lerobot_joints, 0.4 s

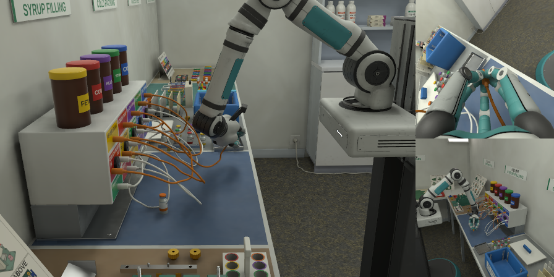R joints -3 45 114 -57 74 -18, 435 -184 907, -35 -82 -45, 20 41 -89, 8, tips 0 -10 145, 11 -4 146, 8 10 146, -8 10 146, -11 -4 146. Torso joints 697. Base. Camera 496 1192 1375, 2 -94 -33, -100 -2 -2
{"j1.pos": -2.6, "j2.pos": 45.3, "j3.pos": 113.5, "j4.pos": -56.8, "j5.pos": 73.6, "j6.pos": -18.5, "grip.pos": 5, "thumb_x.pos": 0.0, "thumb_y.pos": -10.3, "thumb_z.pos": 144.9, "index_x.pos": 10.8, "index_y.pos": -4.0, "index_z.pos": 145.5, "middle_x.pos": 8.3, "middle_y.pos": 10.0, "middle_z.pos": 146.1, "ring_x.pos": -8.2, "ring_y.pos": 10.4, "ring_z.pos": 145.6, "little_x.pos": -11.0, "little_y.pos": -3.6, "little_z.pos": 146.0, "t1.pos": 697.1, "forward.pos": 0.0, "left.pos": 0.0, "turn_left.pos": 0.0}

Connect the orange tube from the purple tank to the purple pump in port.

{"j1.pos": 4.2, "j2.pos": 23.6, "j3.pos": 123.3, "j4.pos": -53.7, "j5.pos": 51.1, "j6.pos": -48.6, "grip.pos": 12, "thumb_x.pos": 0.0, "thumb_y.pos": 11.3, "thumb_z.pos": 128.7, "index_x.pos": -20.2, "index_y.pos": 7.7, "index_z.pos": 117.7, "middle_x.pos": -14.4, "middle_y.pos": -16.3, "middle_z.pos": 118.1, "ring_x.pos": 12.1, "ring_y.pos": -16.3, "ring_z.pos": 120.0, "little_x.pos": 21.4, "little_y.pos": 7.0, "little_z.pos": 117.6, "t1.pos": 697.1, "forward.pos": 0.2, "left.pos": 0.1, "turn_left.pos": 0.0}
